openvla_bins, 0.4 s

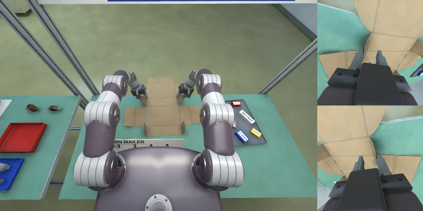R 167 -66 989, -28 51 81, 96 11 26, 40. L -114 -59 987, 28 51 82, 96 -19 -21, 41. Base. Head 0 58. Camera 884, 0 -53 -85

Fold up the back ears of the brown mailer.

116 127 125 128 127 129 117 139 126 126 128 130 126 118 128 128 128 128 128
